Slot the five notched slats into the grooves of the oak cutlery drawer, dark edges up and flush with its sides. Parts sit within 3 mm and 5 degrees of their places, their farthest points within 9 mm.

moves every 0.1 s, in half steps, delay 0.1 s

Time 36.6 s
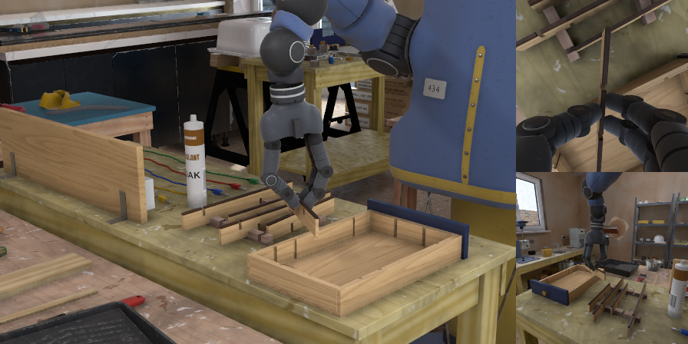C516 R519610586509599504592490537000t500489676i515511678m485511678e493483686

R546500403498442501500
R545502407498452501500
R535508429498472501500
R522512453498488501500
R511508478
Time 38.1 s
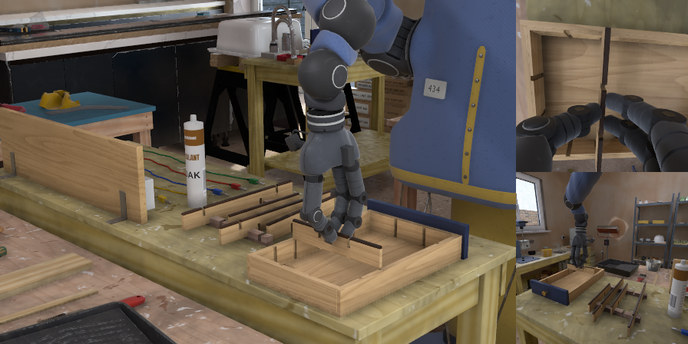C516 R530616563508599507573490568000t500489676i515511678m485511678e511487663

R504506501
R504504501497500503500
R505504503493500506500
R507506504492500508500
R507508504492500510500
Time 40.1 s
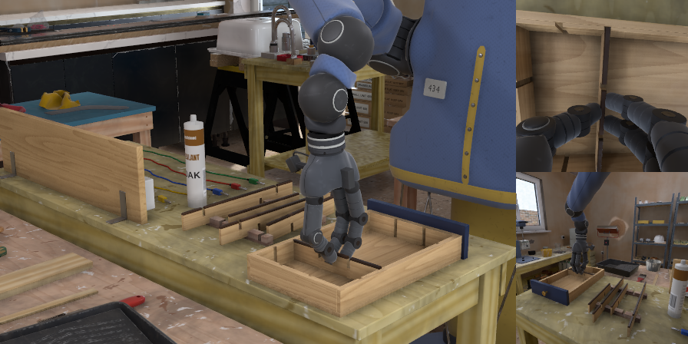C516 R530626563508600506573490568000t500489676i515511678m485511678e509493660

hold
R502504501
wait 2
R502500501
R502496501
R502494501
R502492501
hold
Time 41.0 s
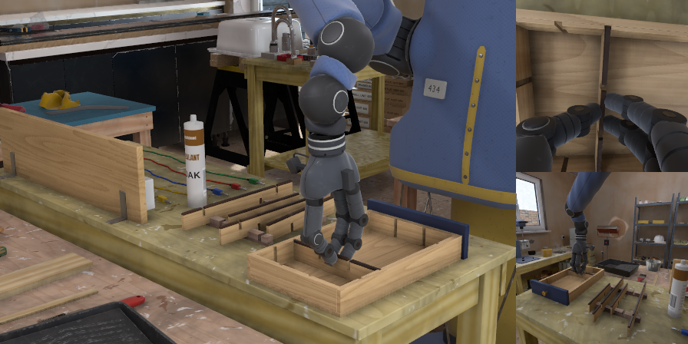C516 R530625563507600507573490568000t500489676i515511677m485511678e509492660

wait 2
R504500499
R504506499t500515493i500486494m500486494
R502506501t500505498i500495498m500495498
Rt500499500i500501500m500501500
Rt500498500i500502500m500502500
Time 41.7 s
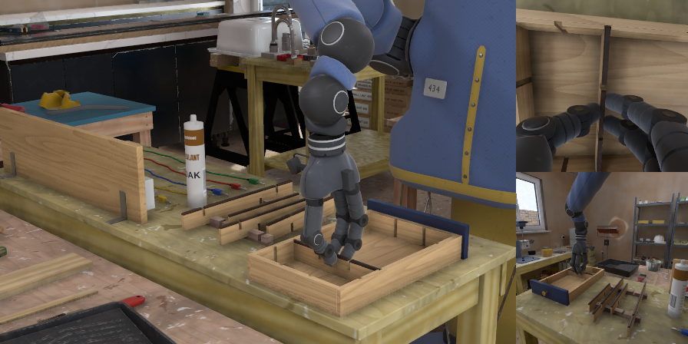C516 R530626563507600506573490568001t500488676i515511678m485511678e509493660

Rt500497500i500503500m500503500
Rt500496500i500504500m500504500
hold
R504498499m500503500
Rt500498500
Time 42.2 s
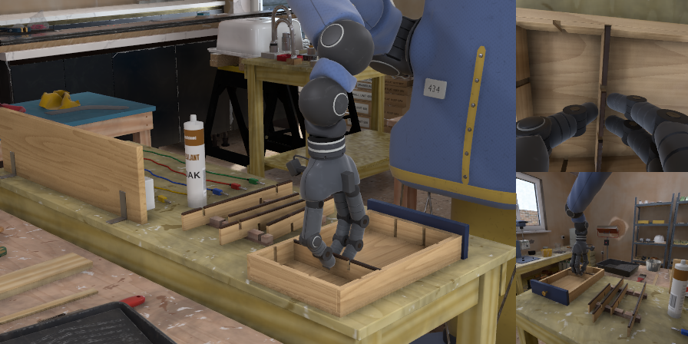C516 R530626563507600507573490568010t500483676i515516678m485516678e509493660

Ri500501500
hold
hold
R501476502
R497454511
R484442540500508500500e485464543
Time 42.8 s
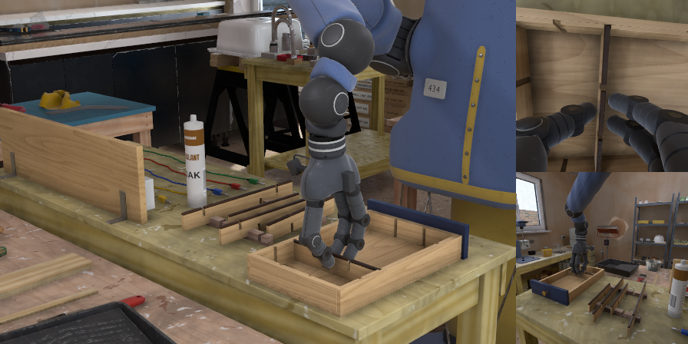C516 R530625563508599507573490568013t500481676i515517678m485517678e509492661

R467448571500518500500e459464569
R453464593500538500500e425478591
R450484607500556500500e405498602
R447494612502566499500e403510611
R449496611502570499500e408516614
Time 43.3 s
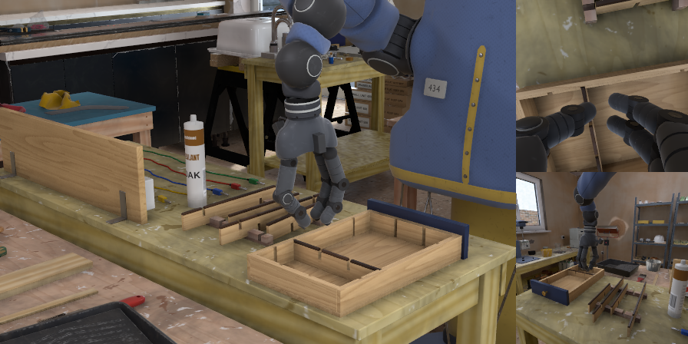C516 R520614582508600503588491546013t500481676i515517678m485517678e494484682

R449496611502572499500e417518615
R449498611502572499500e424520618
R450498609502572499500e433522620
R449498609502572499500e443524621
R449500609502570499500e452524623
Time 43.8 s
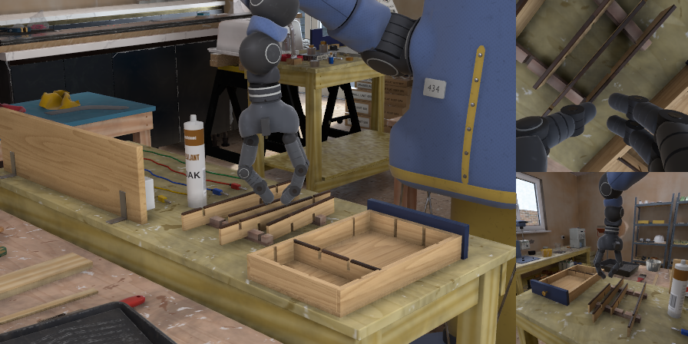C516 R503614616509600496596490474014t500481676i515517678m485517678e469489723

R450500609504568499500e458526621
R453500604504556499500e467526615
R457506594502540499500e478524601
R471514568502522501500
R482516542502510501500
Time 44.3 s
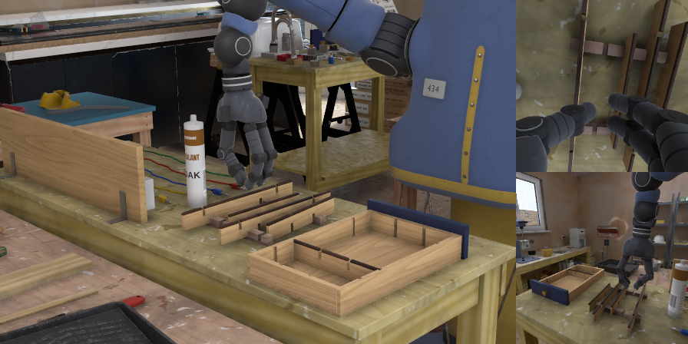C516 R490615641507599492572489431014t500481676i515517678m485517678e461495750

R493510519
hold
hold
hold
R502520499
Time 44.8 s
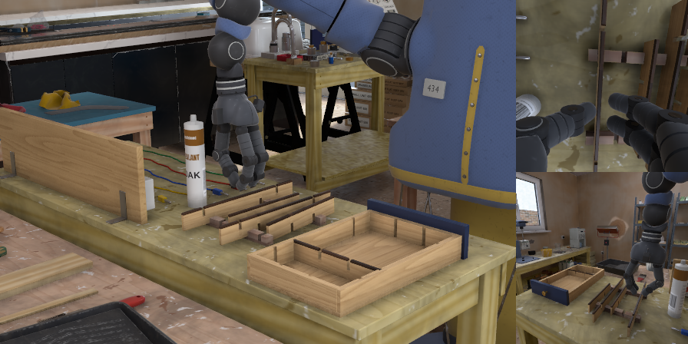C516 R487618647506600493569490428014t500481676i515517678m485517678e460497755

R500540500
R500544500
R502532499e482532496
R504516501e485528500
hold
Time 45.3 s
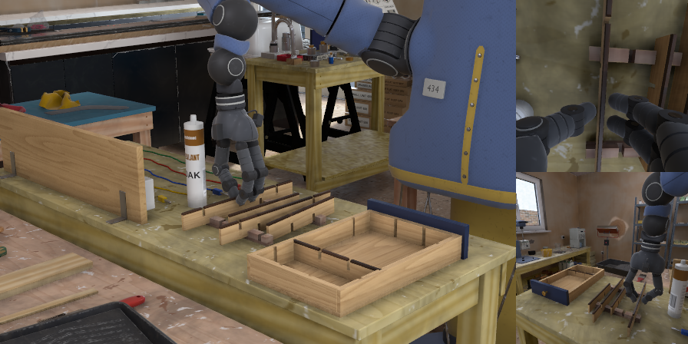C516 R487627647506600493569490428014t500481676i515517678m485517678e456503752

hold
Rt500504500i500497500m500496500
Ri500496500m500495500
Rt500504500i500496500
Rt500505500i500496500m500495500
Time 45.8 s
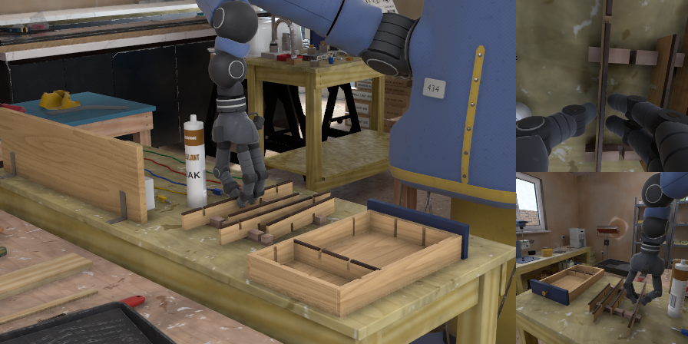C516 R487627647506600493569490428007t500485676i515514678m485514678e456504752

Ri500496500m500495500
Rt500499500i500496500m500499500
Rt500504498i500497499m500496498
Rt500513494i500492496m500490495
Rt500522489i500486493m500485493
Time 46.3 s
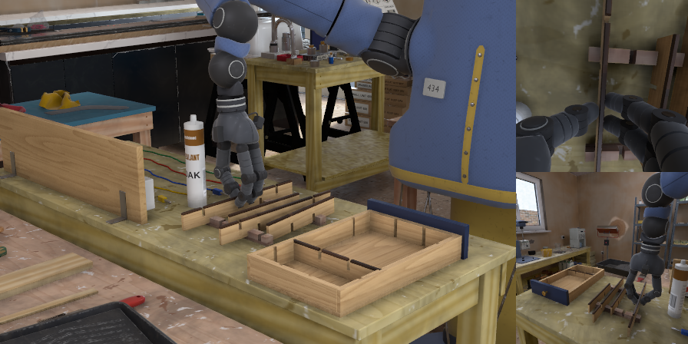C516 R487627647506600493569490428004t500485677i515511678m485511678e456504752

Rt500523488i500485492m500484492
Rt500522489m500484493
Ri500485493
hold
hold
R502476499
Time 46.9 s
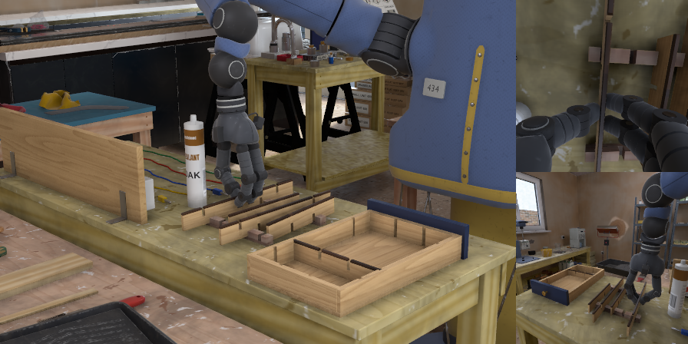C516 R487627647506600493569490428000t500488676i515511677m485511677e456504752

R505450495500498500500
R519430476500490500500e520464490
R535424453500478500500e527452462
R545442438500458500500e527458437
R548468433500442500500e524470421
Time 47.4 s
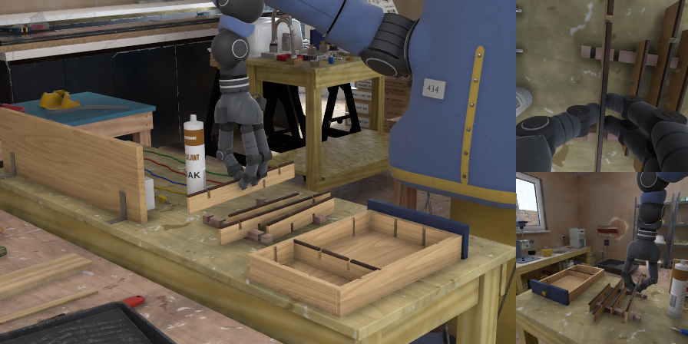C516 R492612640507600493577490437000t500488676i515511677m485511677e462493745

R544488439500434500500e524480419
R539494446500434500500e524482427
R537496451498434501500e525482431
R537496451498432501500e527482431
R538496450500432500500e533482429
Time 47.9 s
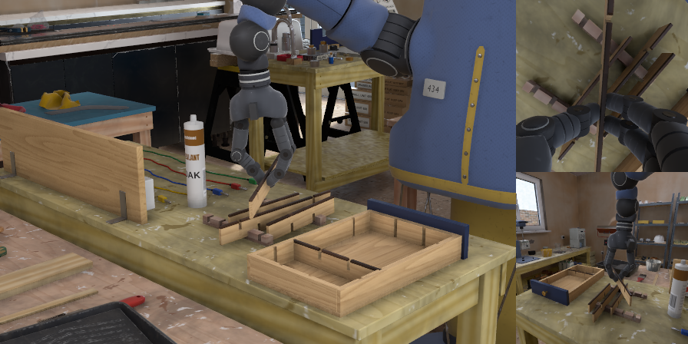C516 R503610625509600499599491494000t500488676i515511677m485511677e470487724

R538498448500434500500e537484428
R536498449498434501500e539482429
R537496451498434501500e541480431
R539498452499434498500e546482432
R538498450500434500500
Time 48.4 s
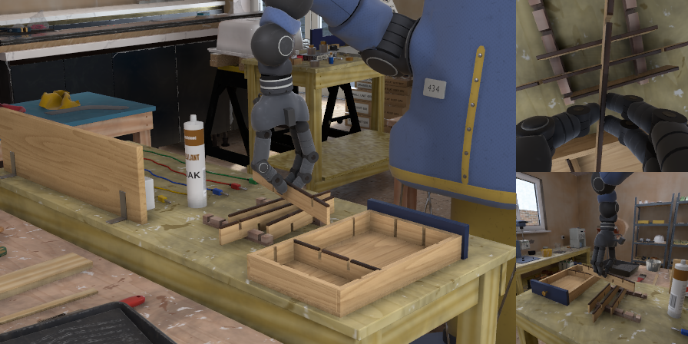C516 R512610612508600505586491549000t500488676i515511677m485511677e480482708

R538496448498434501500
R538496450498434501500
R537496451498432501500e560482438
R537498451500432500500e564480439
R538496450500434500500e565484441
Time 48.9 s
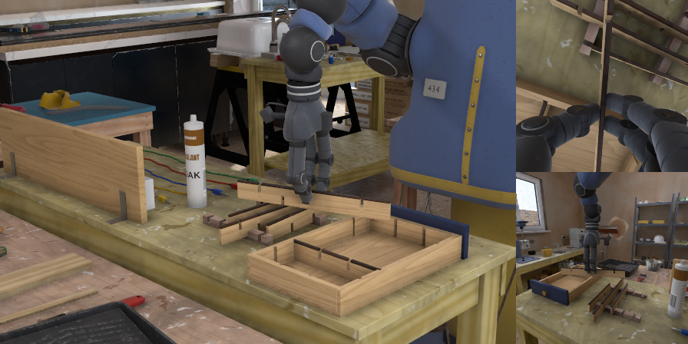C516 R523610597503600509534490594000t500488676i515511677m485511677e499475687

R538496450498434501500e564486446
R537496451498434501500e565488449
R537498451498434499500e566490451
R538500450499434498500e568492451
R541498445498434501500e569494450
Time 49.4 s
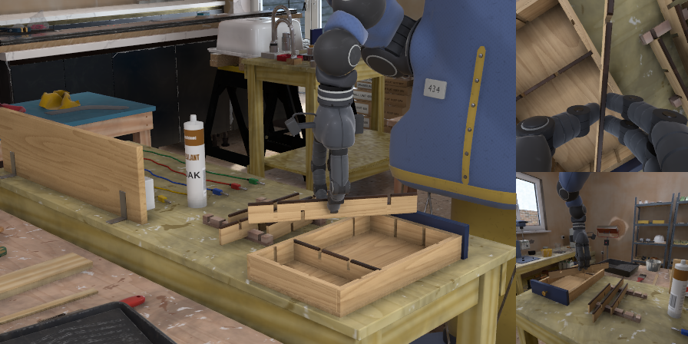C516 R533611584497600510472490595000t500488676i515511677m485511677e519471674

R549502437498438501500e554514446
R552508432498446501500e526540441
R543518443498466501500e502552448
R529520461498486501500e502540460
R516512483500496500500e502522477
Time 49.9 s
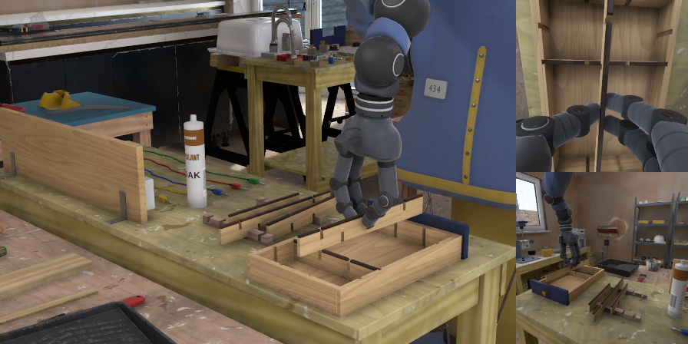C516 R544614568493600507433490573000t500488676i515511677m485511678e527478661

hold
hold
hold
hold
hold
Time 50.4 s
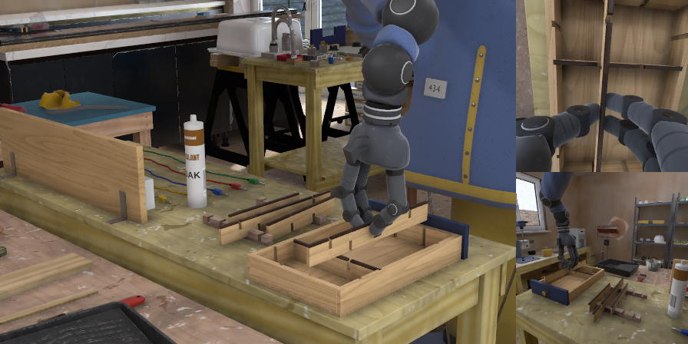C516 R546615567493600507432490573000t500488676i515511677m485511678e527478660

hold
R501498502
hold
R502498501
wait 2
R503502497498498499500
R505506495
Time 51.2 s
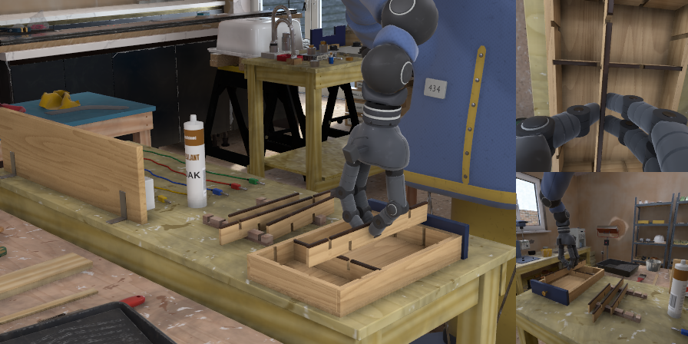C516 R546615567494600506432491572000t500488676i515511677m485511678e526479660

R503508497499498498500
R502508499
R501508502
R502506501t500521490m500483492
R502504501
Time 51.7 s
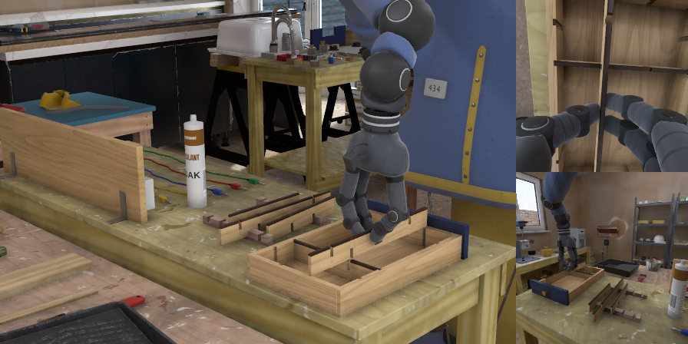C516 R546618566494600506431492572000t500488676i515511677m485511677e525481659

R502504501
R501506502497500497500
R501506502493500496500
R499506504492500492500
R499506504491500490500
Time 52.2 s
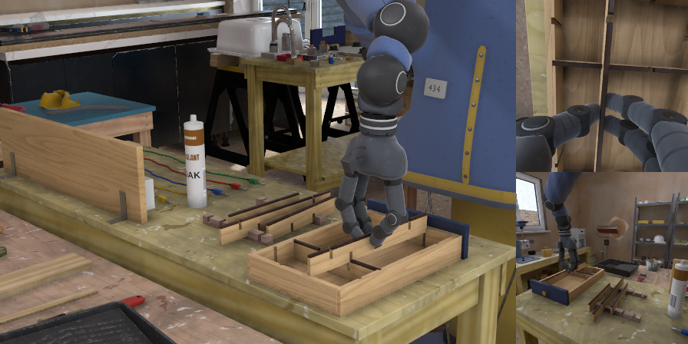C516 R546620566498600502431497572000t500488676i515511677m485511678e519482661

R499506502494500493500
R502504501495500497500
R502504501498500499500
hold
hold
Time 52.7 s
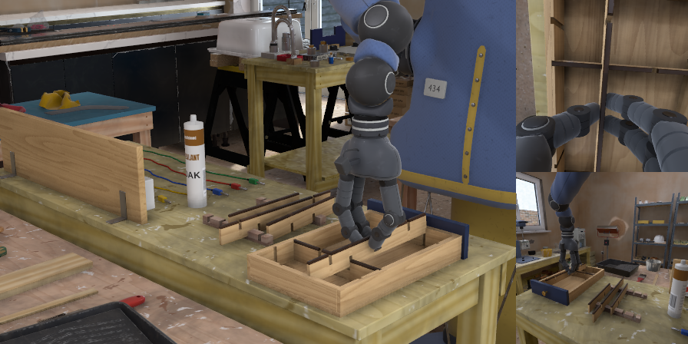C516 R545621567501600498431502572000t500488676i515511677m485510677e514483664

hold
R504504499505500505500
R505508497511500510500
R505514497509500510500
R504518499506500507500
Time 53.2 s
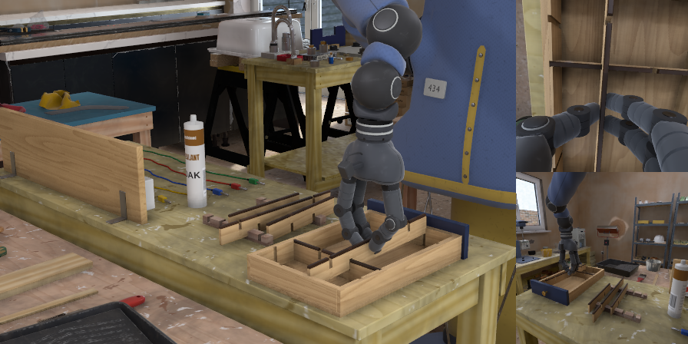C516 R545623566497600504431495572000t500488676i515511677m485510677e520484659

R502520499
R502520499501502504500e499526480
R504518499e490530484
R502514499501500502500e486528487
R502508499e491520490
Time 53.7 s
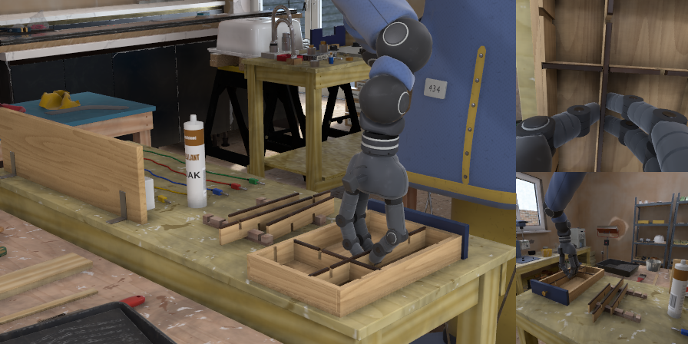C516 R546627566494600506431492572000t500488676i515511677m485511677e520488656

hold
hold
R502500501
R502494501
R502492499
hold
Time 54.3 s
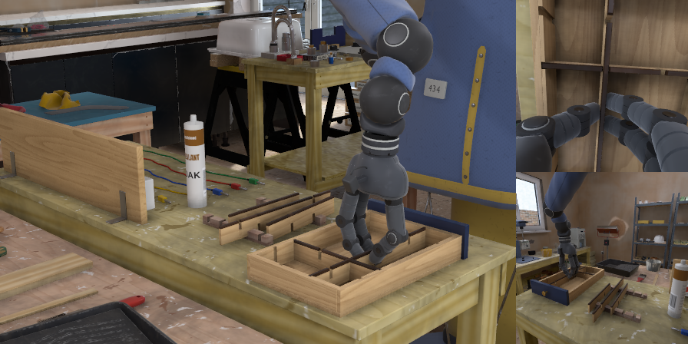C516 R546627566494600506431492572000t500488676i515511677m485511677e520489656

hold
R502500501
R502506501t500516493i500488495m500487495
Rt500505498i500496499m500496499
R502504499t500499500i500501500m500501500
Rt500498500i500502500m500502500
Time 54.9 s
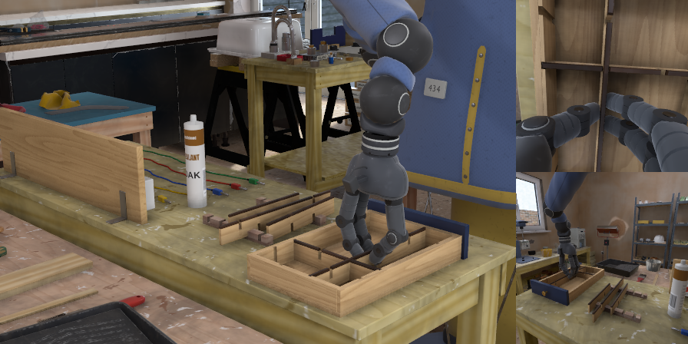C516 R546627566494600506431492572001t500488676i515512678m485511678e519489656

Rt500497500i500503500m500503500
Rt500496500i500503500m500503500
Ri500503500
Rt500497500m500502500
Rm500502500
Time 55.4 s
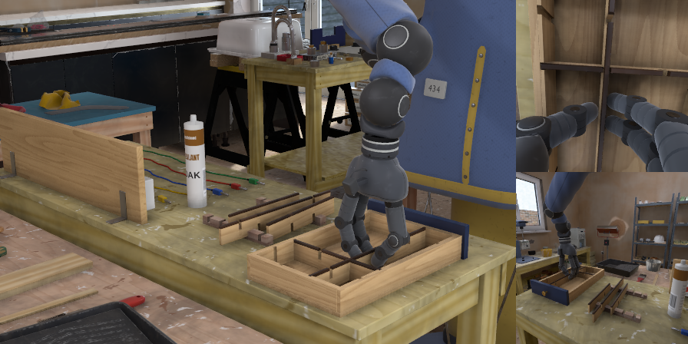C516 R546628566494600506431492572011t500483676i515516678m485515678e519489656

Ri500501500
Rt500499500
Rm500501500
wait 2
R502476501
R502450501
R498422509
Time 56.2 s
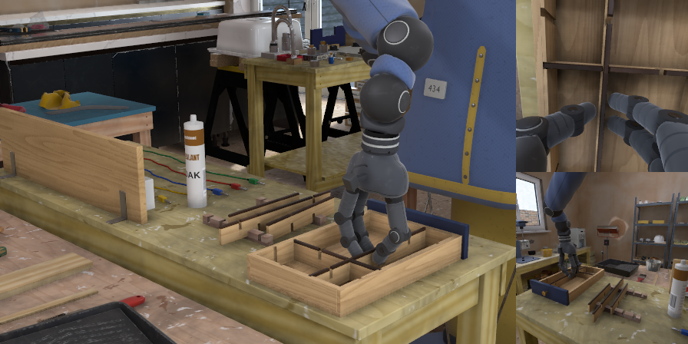C516 R546623566494600505431492572014t500481676i515517678m485517678e520486657

R489410520
R471426547
R456456574
R445480589502500499500
R444492594e449478572
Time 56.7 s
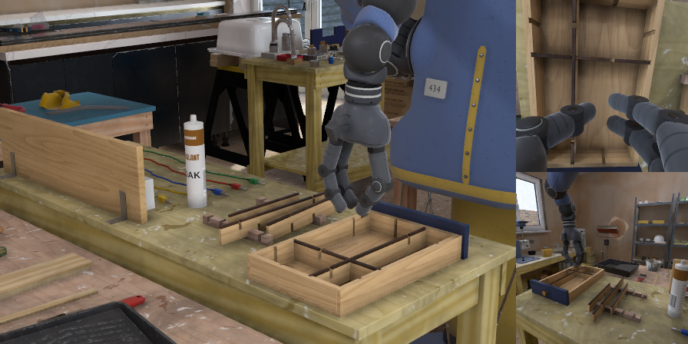C516 R536607581494600505431492572014t500481676i515517678m485517678e512474675

R444498594e451480573
R446498593
R444498594502500501500
R444498594
R446498593e459490577
